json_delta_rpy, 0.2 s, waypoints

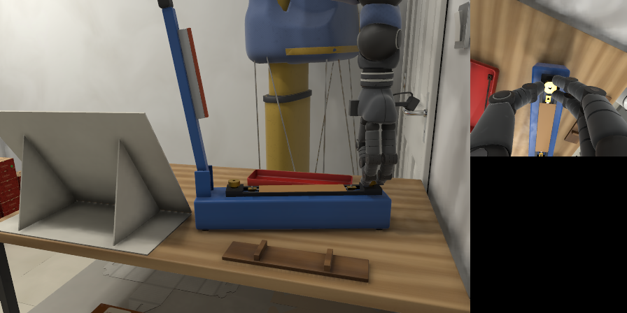R 496 -854 110, 0 0 -100, 56 -83 0, 13, tips 0 -19 177, 15 16 178, -15 18 179. Base. Camera 693 -1597 356, -57 78 -27, 81 58 -4

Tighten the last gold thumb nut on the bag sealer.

{"arm": {"position": {"x": 0.2, "y": 0.2, "z": -0.8}, "rotation": {"roll": -0.5, "pitch": -0.3, "yaw": -8.0}, "grip": 0.00, "thumb": {"thumb_x": 0.0, "thumb_y": 10.0, "thumb_z": -4.0}, "index": {"index_x": 0.0, "index_y": -7.0, "index_z": -3.0}, "middle": {"middle_x": 0.0, "middle_y": -10.0, "middle_z": -4.0}}}
